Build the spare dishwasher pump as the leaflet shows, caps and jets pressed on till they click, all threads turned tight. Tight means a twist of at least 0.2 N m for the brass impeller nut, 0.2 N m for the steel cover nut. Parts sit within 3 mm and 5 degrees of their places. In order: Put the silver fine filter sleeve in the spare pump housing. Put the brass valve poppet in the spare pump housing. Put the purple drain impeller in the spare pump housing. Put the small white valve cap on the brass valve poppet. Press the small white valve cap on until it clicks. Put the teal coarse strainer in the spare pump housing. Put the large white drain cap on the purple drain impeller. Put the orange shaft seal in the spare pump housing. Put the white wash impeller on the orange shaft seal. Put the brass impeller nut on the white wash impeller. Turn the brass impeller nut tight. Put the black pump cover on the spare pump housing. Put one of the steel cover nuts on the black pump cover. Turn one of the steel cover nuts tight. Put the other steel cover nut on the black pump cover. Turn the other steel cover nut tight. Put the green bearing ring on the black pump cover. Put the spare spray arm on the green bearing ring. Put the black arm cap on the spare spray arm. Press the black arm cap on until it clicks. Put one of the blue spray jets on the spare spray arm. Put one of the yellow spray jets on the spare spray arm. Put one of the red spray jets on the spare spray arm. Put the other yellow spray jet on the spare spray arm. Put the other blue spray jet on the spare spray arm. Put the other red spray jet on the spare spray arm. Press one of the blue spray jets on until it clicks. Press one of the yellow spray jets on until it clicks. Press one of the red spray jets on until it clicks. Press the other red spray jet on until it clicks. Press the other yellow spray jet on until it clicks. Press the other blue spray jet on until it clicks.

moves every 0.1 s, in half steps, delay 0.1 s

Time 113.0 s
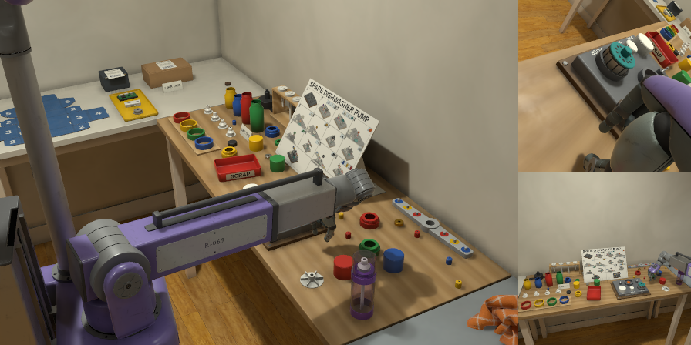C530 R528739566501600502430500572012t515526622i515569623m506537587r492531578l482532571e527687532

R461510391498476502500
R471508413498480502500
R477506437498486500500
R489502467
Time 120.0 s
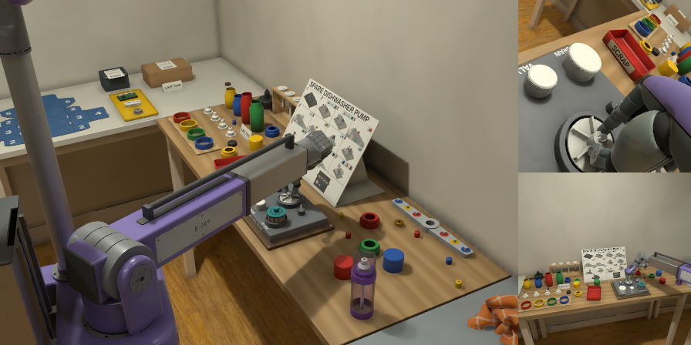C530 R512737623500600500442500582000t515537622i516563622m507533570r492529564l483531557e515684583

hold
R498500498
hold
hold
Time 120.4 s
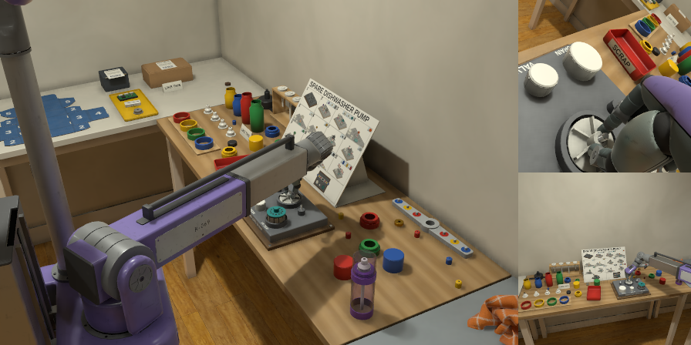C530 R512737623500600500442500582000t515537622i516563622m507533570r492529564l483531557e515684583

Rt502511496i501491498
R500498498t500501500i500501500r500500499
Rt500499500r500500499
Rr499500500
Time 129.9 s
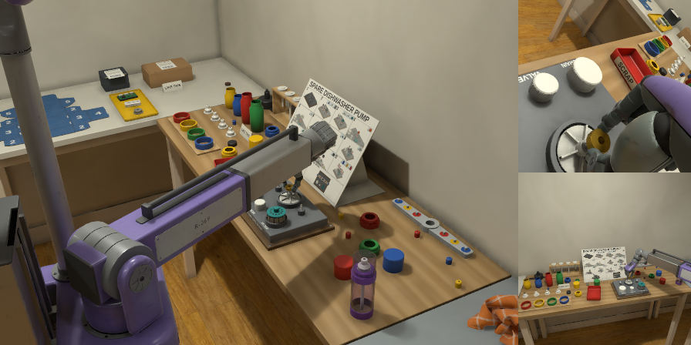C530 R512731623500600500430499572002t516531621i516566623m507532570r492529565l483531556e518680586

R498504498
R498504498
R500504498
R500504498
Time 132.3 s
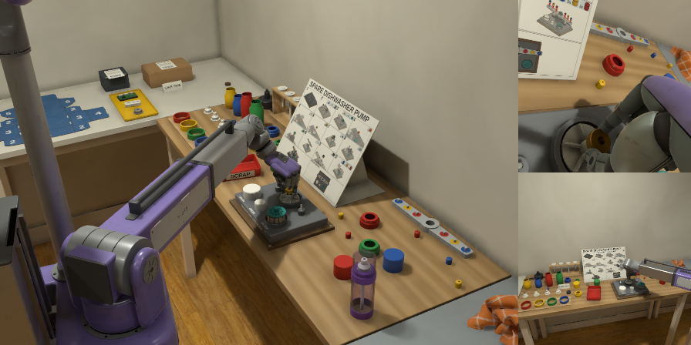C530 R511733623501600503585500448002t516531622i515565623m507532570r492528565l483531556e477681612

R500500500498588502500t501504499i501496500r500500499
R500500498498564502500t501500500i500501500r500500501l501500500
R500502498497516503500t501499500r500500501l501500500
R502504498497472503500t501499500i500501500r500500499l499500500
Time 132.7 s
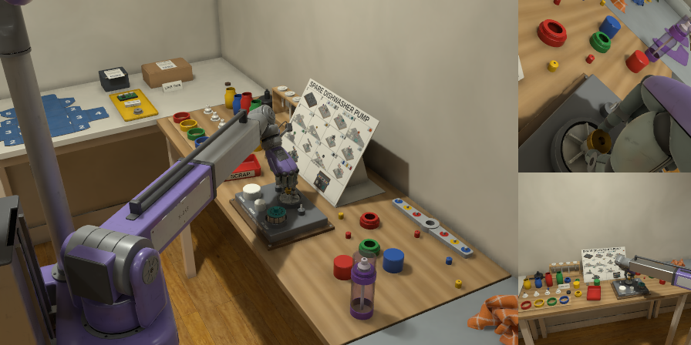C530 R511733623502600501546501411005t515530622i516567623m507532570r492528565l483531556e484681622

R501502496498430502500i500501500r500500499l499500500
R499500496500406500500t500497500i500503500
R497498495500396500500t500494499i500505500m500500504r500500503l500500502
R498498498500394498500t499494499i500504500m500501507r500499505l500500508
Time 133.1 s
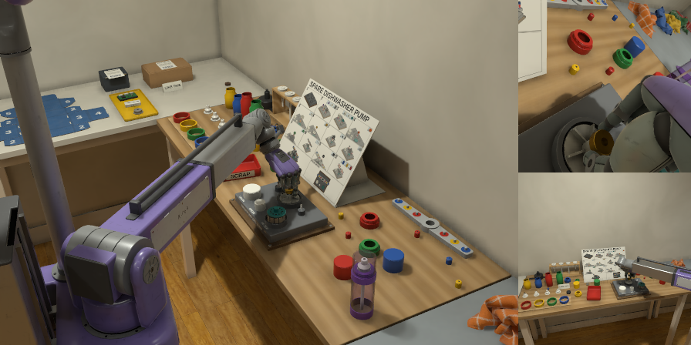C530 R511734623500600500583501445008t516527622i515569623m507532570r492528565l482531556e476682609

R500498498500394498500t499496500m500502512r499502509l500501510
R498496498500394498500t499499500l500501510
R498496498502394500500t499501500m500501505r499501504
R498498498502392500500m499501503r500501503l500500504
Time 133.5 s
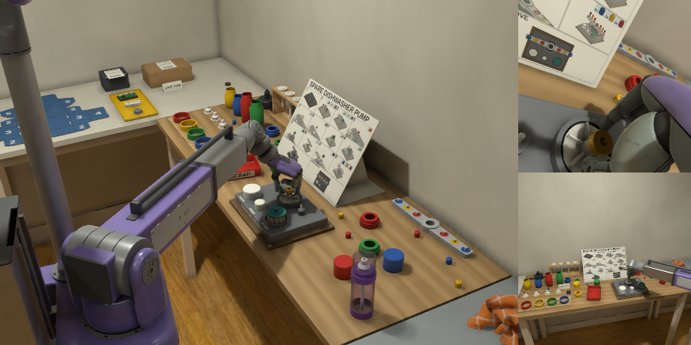C530 R511734623500600499599500516015t515522622i516572623m507534581r491530574l482532567e475682590

R501498496502394498500m499501503r500501503l500501502
R501498496502394498500l500501502
R501498496502394500500m500501503l500501502
R502498498502392500500m500501503
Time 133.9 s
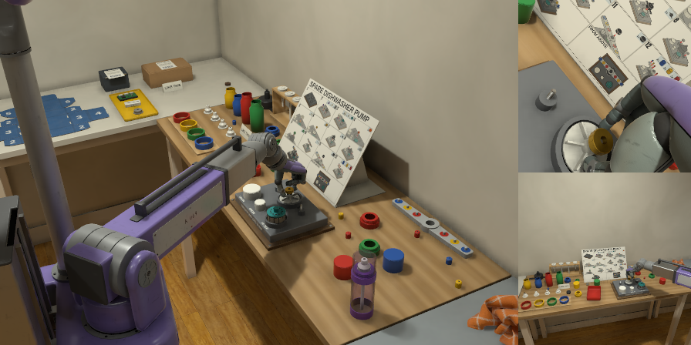C530 R511734623501600499562500579015t515523622i516572623m506535584r491531578l482532569e485682577

R502496498502392500500m500501502
R500496498502394502500t500501500i499499500m500501501
R500496498502392502500t500504500i499496500
R500498500502396502500i500495500
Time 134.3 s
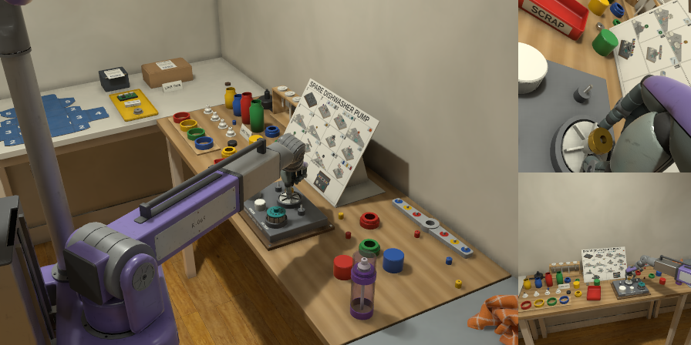C530 R511734623501600499492501600015t515524622i515571623m506536587r491531578l482532570e503682576

R500496500502412502500t500504500i500494499
R500496498502434502500t500503500i501494499
R500496498500464502500t500503500
R500496498500486502500t500503500i500504500
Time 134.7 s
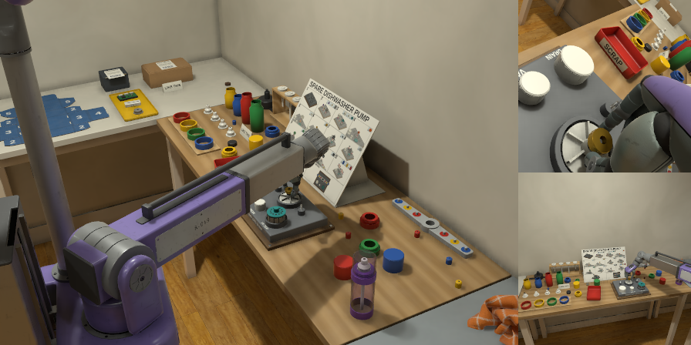C530 R511734623501600501441500580008t515528622i515566622m506536587r491531578l482532570e515682583

Rt500502499i500501500
Rt501508497i501493499m500499497r500499497l501500498
R498498498t501514495i502486497m500498496r500499496l502499496
Rt500508498i501493499m500498496r500499496
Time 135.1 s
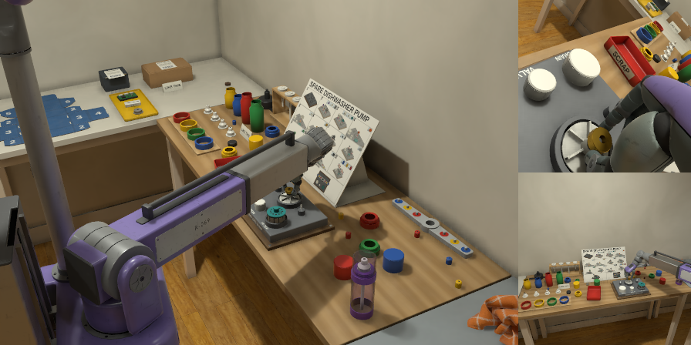C530 R512734623500600501439500579006t516530621i515566622m506536585r491531577l482532569e515682584

Rt500506499i500496500m500498496r500499496l502499496
R498498498m500498496r500499496l501499496
R498500498i501495499m500499496r500499496l501499496
Rt500508498i501492499m500499496r500499496l501499496
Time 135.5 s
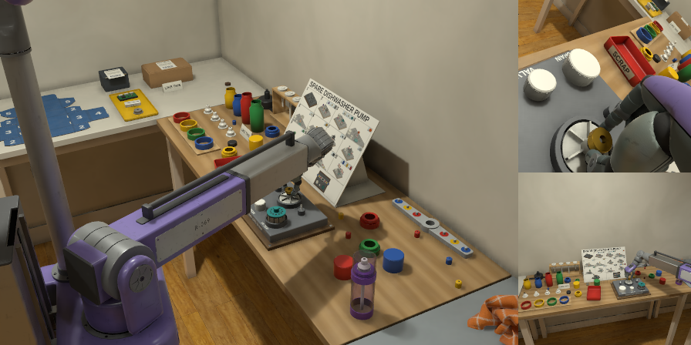C530 R511734623500600501439500579004t515530622i515566623m506533580r492529572l483531563e515682584

Rt501510497i501491498m501499496r500499496
Rt501512497i501489498m501499496r500499496l500500498
Rt501514496i502487497m500499496r500499496l500500498
R498498498500512500500t501516495i502485497m500499496r500500496
R498498498500532500500t502518494i503483496m500500496l500501499
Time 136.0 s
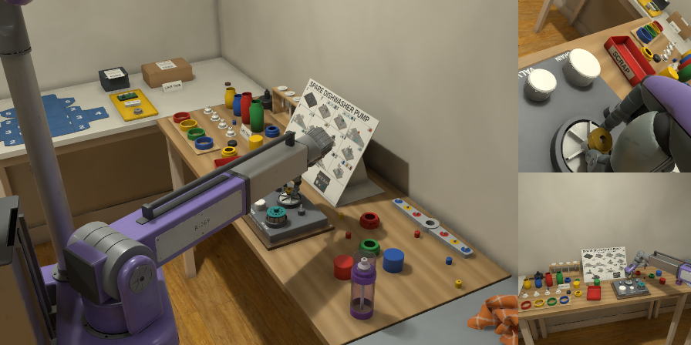C530 R511734623500600501439500579003t515531622i515565623m507532574r492528568l483530559e515682583

R498500498500558500500i503482496r500500497l500501499
R498500498500584500500t503519494m500501498r500500497
R498500498500600500500t504519493m500500498
R498500498500604500500r500501498
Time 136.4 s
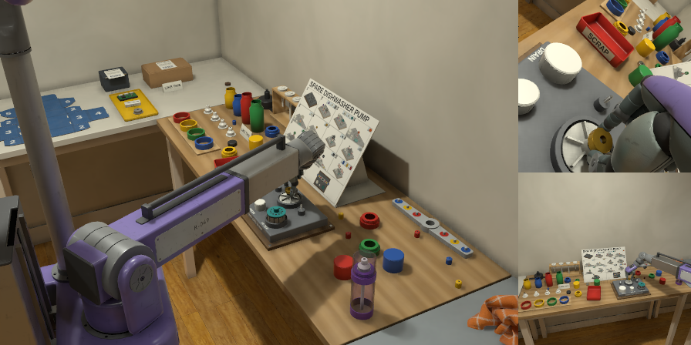C530 R511734623500600500481500598002t513531622i516564623m507532571r492528565l483531557e502682576

R498500498502606498500
R498500498500606498500
R498500498500606498500
R498500498500606498500t506519493i501484496r500500498
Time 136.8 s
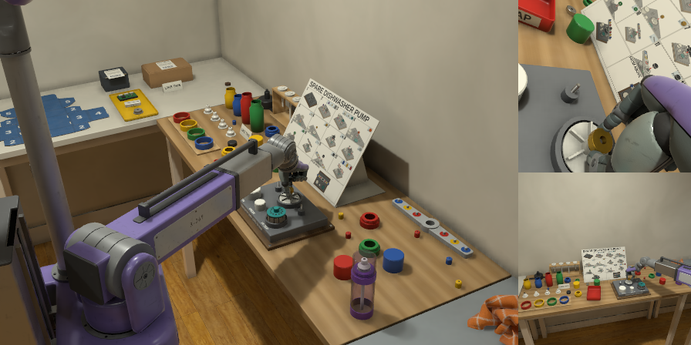C530 R511734623499600500552501585002t513531622i516564623m507532570r492529565l483531557e485682577

R498500498500606498500
R498500500500608498500
R498498500498608500500
R500498500498608500500
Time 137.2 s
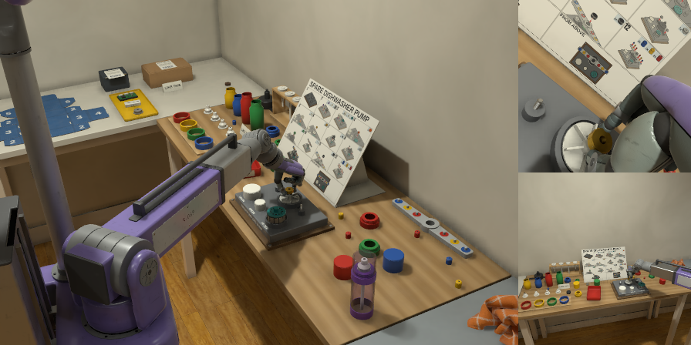C530 R511734623500600501596500528002t515531622i515564623m507532570r492529564l483531557e474682590

R500500500498608500500
R500500500498606500500
R500498500498608500500
R500498500498608502500
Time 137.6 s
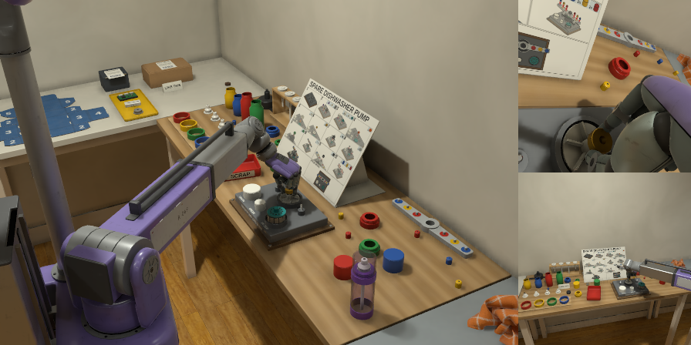C530 R511734623500600501589500455002t515530622i515564622m507532570r492529564l483531557e476682610

R500498500498598502500t503510497i501492498r500500499
R500498498498576502500t500499500i500499500r500500501
Ri500501500r499500500
R500498500500492502500r500500499
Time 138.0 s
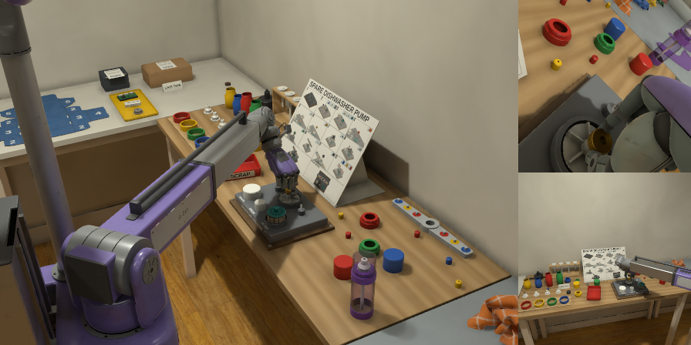C530 R511734623501600501547500412005t514528622i515565623m507532570r492529565l483531557e485682622

R500498500500448500500t501500500i500501500r500500499
R498498498500418500500t501499500i500501500
R498498498500400500500t500495500i499505500m500500501r500500501
R498498498500394500500t500494499i500506500m500500503r500500503l500500502
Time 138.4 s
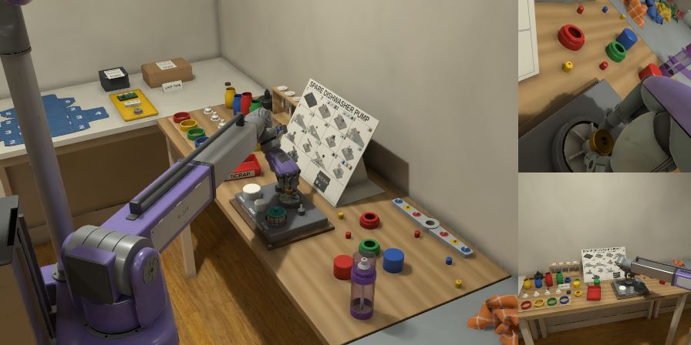C530 R511734623500600500577501437007t515527622i515567623m507532570r492529565l483531557e477682612

R498498498500394498500t500496500m499502511r499502509l500500509
R499498496500394498500t500499500i500502500m499501508l500500506
R499498496502394498500m500501508r499501506l499501509
R500496498502392498500i500499500m500501506r500500504
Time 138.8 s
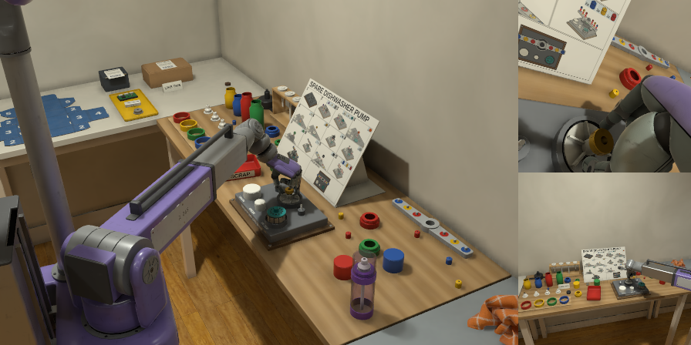C530 R511734623500600499600500506015t515523622i515572623m506533579r492530573l483531564e474682592

R500496498502392498500r500501503l500501506
R501498496502394500500r500501503l500501502
R501498496502394500500m500501502l500501502
R503498497502392500500m500501502
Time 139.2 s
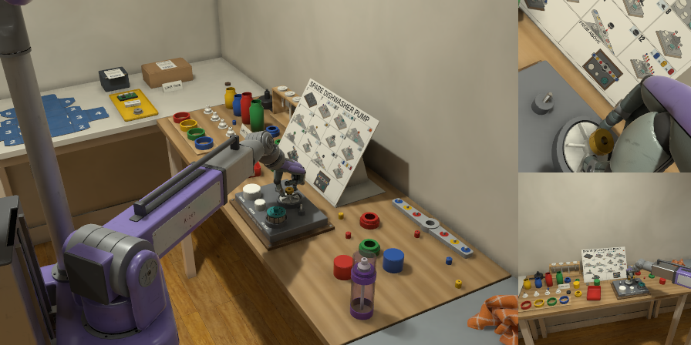C530 R511734623500600499569501573014t515523622i515572623m507534584r492531577l482532569e484682577

R502498498502394500500m500501502
R500498498502392500500m500502502
R500496498502392502500t500504500i500493499
R500496498502392502500t500505500i500491499
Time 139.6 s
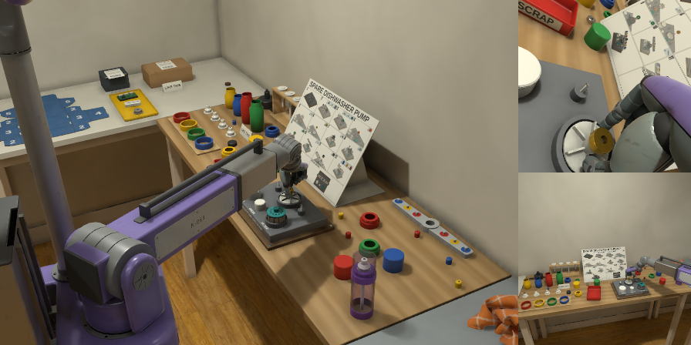C530 R511734623501600499501501600015t515523622i515571623m507536586r492531578l482532570e501682576

R500496500502404502500t500505500i500493499
R500498498502424502500t500504500i500502500
R500498498502450502500t500504500
R500496498500476502500t500502499i500499500
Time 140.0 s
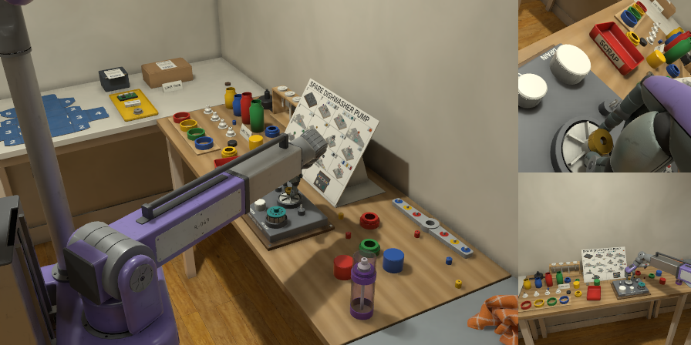C530 R511734623501600501444500583008t515529622i515567623m507537587r492531578l482532570e514682583

Rt500509497i501490499m500499497r500499497l501500499
Rt501515494i502483496m500498496r500499496l502499496
Rt501514495i502485497m500498496r500499496
R498498498500502500500t501516495i502484497m500498496r500499496l502499496
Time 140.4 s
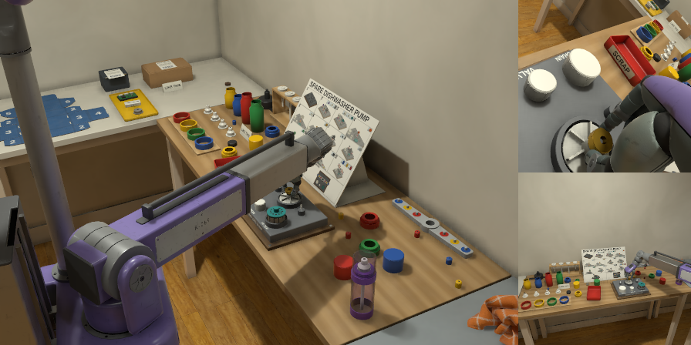C530 R511734623500600500439500579005t516530621i515565623m507535584r492530575l482532567e515682584

R498498498500520500500m500498496r500499496l501499496
R498498498500544500500t501517494i502484496m500499496r500499496l501499496
R499498496500572500500t502518494m500499496r500499496l501499496
R501498496500592500500m500499496r500499496l501500496
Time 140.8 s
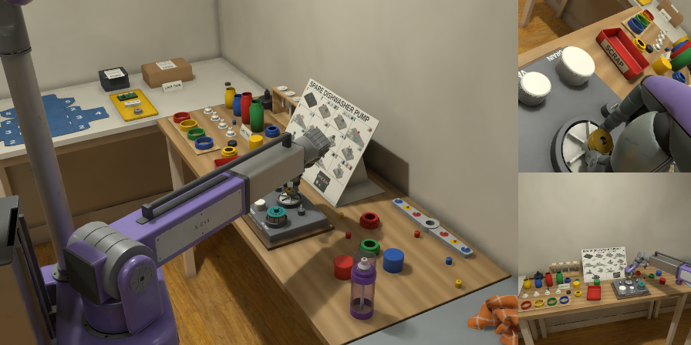C530 R511734623500600500457500590003t514530622i515564623m507533579r492529571l483530562e509682579

R498498498502602500500i503483496m500499496r500499496
R498498498502606498500m500499496r500499496
R498498498500608498500m500499496r500500496l500501498
R498498498500608498500
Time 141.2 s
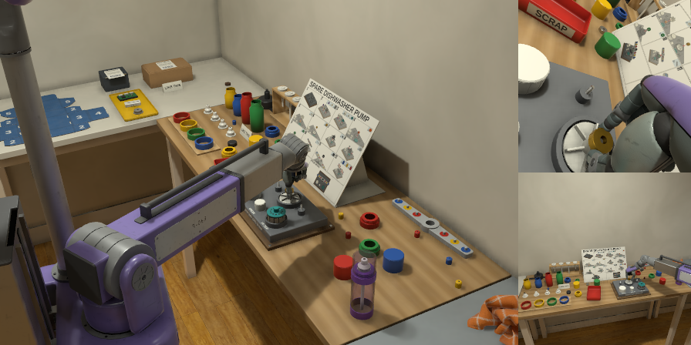C530 R511734623499600500526500596002t514531622i516565623m507532574r492528567l484530558e491682575

R498498498500606498500t504517494m500500497r500500497
R498498498500606498500
R500498498500606500500t505518494m500501498r500500497
R500498500498606500500
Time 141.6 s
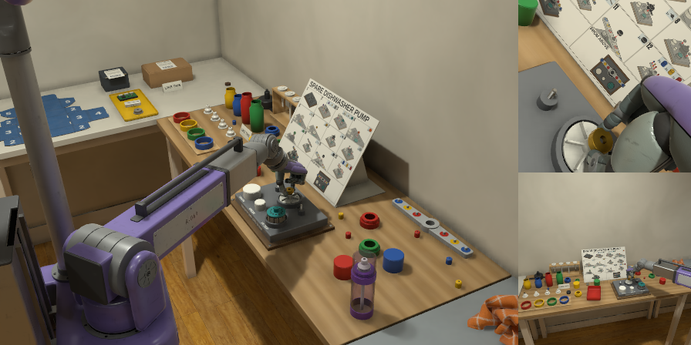C530 R511734623499600501585500553002t514531622i517565623m507532571r492528565l483531557e477682584

R500498500498608500500
R500498500498608500500
R500498498498606500500
R500498498498608500500
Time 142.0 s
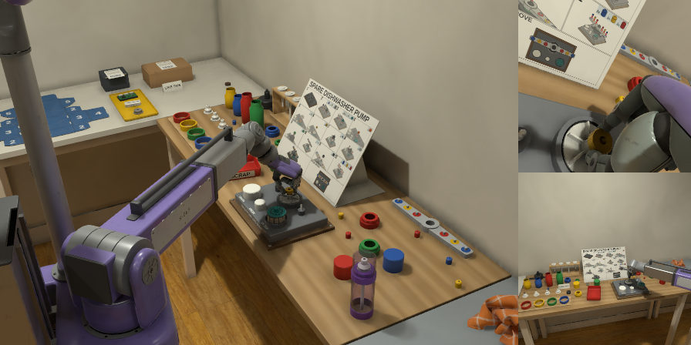C530 R511734623500600502598501481003t515530622i517564623m507533570r492528564l483531556e474682603

R500498500498608502500
R500498500498604502500t504515495i501488497
R500498500498586502500t501505498i500496499r500500499
R500496498498560502500t500499500i501500500r500500501
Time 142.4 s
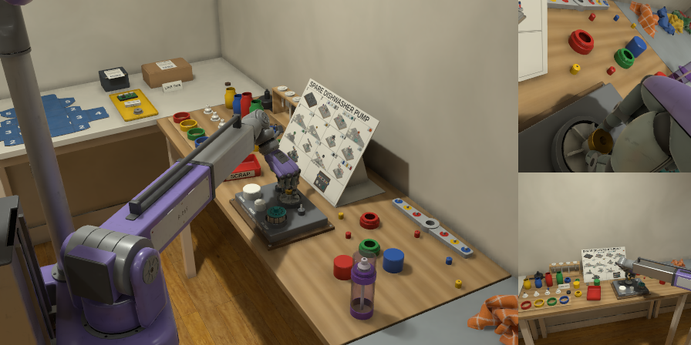C530 R511734623501600502561501420003t514530622i516565623m507533570r492528564l483531556e482682620

R500496498498514502500i501500500r499500500
R498498498498470502500t501499500i500501500r500500499
R498498498498432502500t501499500r500500499
R498498498500408500500t500497500i499502500
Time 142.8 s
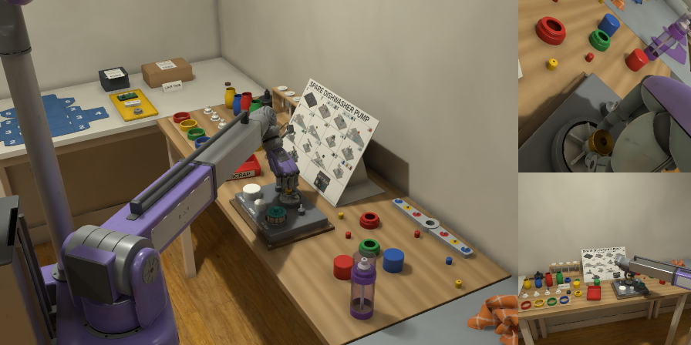C530 R511734623501600501559500420006t514528622i517566623m507533570r492528565l483531557e481682618

R498498498500396500500t500494500i499506501m500500504r500500503l500499503
R498496498500392500500i499506500m500501506r500500505l499500505
R498496498500394498500t500498500i499503500m500502511r499502508l499501510
R501498496502392498500m500501506r499501506
